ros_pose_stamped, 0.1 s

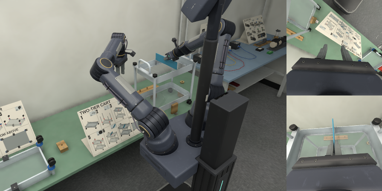R 580 -346 1118, 80 1 -60, 2 -100 0, 3. L 544 66 1139, 0 1 -100, -48 87 1, 46. Base. Camera -530 707 1791, 67 -51 -55, -61 -79 -1
right_pose: {position: {x: 0.5798, y: -0.3460, z: 1.1177}, orientation: {x: -0.895, y: -0.009, z: -0.446, w: 0.002}}
right_gripper: {position: 0.0033}
left_pose: {position: {x: 0.5438, y: 0.0656, z: 1.1389}, orientation: {x: 0.250, y: -0.968, z: -0.003, w: 0.000}}
left_gripper: {position: 0.0455}
base: {forward: 0.0000, left: 0.0000, turn_left: 0.000}

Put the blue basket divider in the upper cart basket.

right_pose: {position: {x: 0.5793, y: -0.3466, z: 1.1145}, orientation: {x: -0.895, y: -0.009, z: -0.447, w: 0.002}}
right_gripper: {position: 0.0000}
left_pose: {position: {x: 0.5438, y: 0.0653, z: 1.1389}, orientation: {x: 0.250, y: -0.968, z: -0.003, w: 0.000}}
base: {forward: 0.0000, left: 0.0001, turn_left: 0.000}
